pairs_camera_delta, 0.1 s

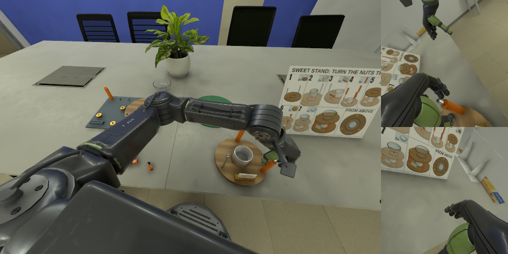R 573 174 366, 0 64 76, 77 -49 41, 96, tips 15 -12 123, 21 106 124, 4 106 125, -13 107 122, -28 104 102. L 278 119 430, 3 63 77, -100 4 1, 37, tips 15 -22 124, 24 -73 126, 7 -74 125, -10 -41 60, -22 -40 54. Base. Head 20 50. Camera 509, 0 -64 -77

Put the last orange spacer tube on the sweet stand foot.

R: position x=+0 y=+0 z=+0 thumb thumb_x=+0 thumb_y=+0 thumb_z=+0 | L: position x=+0 y=+0 z=+0 thumb thumb_x=+0 thumb_y=+1 thumb_z=+0 index index_x=-1 index_y=+1 index_z=+0 middle middle_x=-1 middle_y=+2 middle_z=+0 ring ring_x=+0 ring_y=+0 ring_z=+4 little little_x=+1 little_y=+0 little_z=+4 | base forward=+0 left=+0 turn_left=+0.0
